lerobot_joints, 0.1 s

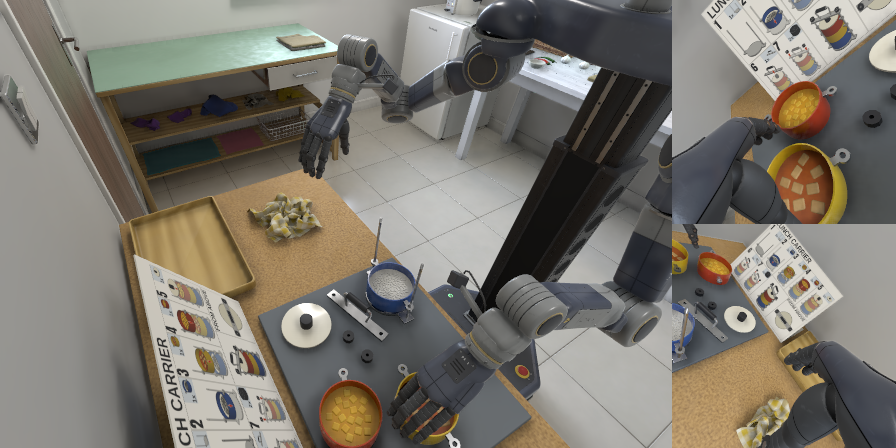R joints 73 55 -57 113 66 -92 -5, 441 -289 248, 0 0 -100, 90 44 0, 96, tips 15 -12 123, 21 106 124, 4 106 125, -13 107 122, -28 104 102. L joints 36 19 -43 101 7 -75 10, 521 197 86, 3 0 -100, -100 1 -3, 96, tips 22 26 117, 22 -117 119, 4 -120 123, -14 -118 118, -33 -115 95. Torso joints 579. Base. Camera 782 318 707, -37 -62 -69, -87 49 2
{"right_j1.pos": 72.6, "right_j2.pos": 55.1, "right_j3.pos": -57.1, "right_j4.pos": 112.6, "right_j5.pos": 66.5, "right_j6.pos": -92.2, "right_j7.pos": -4.9, "right_grip.pos": 100, "right_thumb_x.pos": 15.0, "right_thumb_y.pos": -12.0, "right_thumb_z.pos": 123.1, "right_index_x.pos": 21.1, "right_index_y.pos": 105.6, "right_index_z.pos": 124.2, "right_middle_x.pos": 4.0, "right_middle_y.pos": 106.3, "right_middle_z.pos": 125.3, "right_ring_x.pos": -12.5, "right_ring_y.pos": 106.7, "right_ring_z.pos": 121.6, "right_little_x.pos": -28.1, "right_little_y.pos": 104.4, "right_little_z.pos": 102.2, "left_j1.pos": 36.1, "left_j2.pos": 18.6, "left_j3.pos": -43.1, "left_j4.pos": 100.7, "left_j5.pos": 6.8, "left_j6.pos": -75.4, "left_j7.pos": 10.0, "left_grip.pos": 100, "left_thumb_x.pos": 22.0, "left_thumb_y.pos": 25.6, "left_thumb_z.pos": 117.2, "left_index_x.pos": 22.4, "left_index_y.pos": -117.1, "left_index_z.pos": 119.1, "left_middle_x.pos": 3.9, "left_middle_y.pos": -119.8, "left_middle_z.pos": 122.9, "left_ring_x.pos": -13.7, "left_ring_y.pos": -118.3, "left_ring_z.pos": 117.7, "left_little_x.pos": -32.8, "left_little_y.pos": -114.9, "left_little_z.pos": 94.6, "t1.pos": 579.4, "forward.pos": 0.0, "left.pos": 0.0, "turn_left.pos": 0.0}

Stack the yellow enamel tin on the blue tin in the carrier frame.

{"right_j1.pos": 72.6, "right_j2.pos": 55.1, "right_j3.pos": -57.1, "right_j4.pos": 112.6, "right_j5.pos": 66.5, "right_j6.pos": -92.2, "right_j7.pos": -4.9, "right_grip.pos": 100, "right_thumb_x.pos": 14.9, "right_thumb_y.pos": -12.0, "right_thumb_z.pos": 123.1, "right_index_x.pos": 21.1, "right_index_y.pos": 105.6, "right_index_z.pos": 124.3, "right_middle_x.pos": 3.9, "right_middle_y.pos": 106.3, "right_middle_z.pos": 125.3, "right_ring_x.pos": -12.6, "right_ring_y.pos": 106.7, "right_ring_z.pos": 121.6, "right_little_x.pos": -28.2, "right_little_y.pos": 104.3, "right_little_z.pos": 102.2, "left_j1.pos": 36.2, "left_j2.pos": 18.1, "left_j3.pos": -43.2, "left_j4.pos": 100.4, "left_j5.pos": 6.5, "left_j6.pos": -74.8, "left_j7.pos": 9.9, "left_grip.pos": 100, "left_thumb_x.pos": 22.9, "left_thumb_y.pos": 25.5, "left_thumb_z.pos": 117.7, "left_index_x.pos": 22.3, "left_index_y.pos": -117.1, "left_index_z.pos": 119.1, "left_middle_x.pos": 3.5, "left_middle_y.pos": -119.7, "left_middle_z.pos": 123.4, "left_ring_x.pos": -13.6, "left_ring_y.pos": -118.1, "left_ring_z.pos": 117.7, "left_little_x.pos": -33.2, "left_little_y.pos": -114.3, "left_little_z.pos": 95.1, "t1.pos": 579.3, "forward.pos": 0.0, "left.pos": 0.0, "turn_left.pos": 0.0}
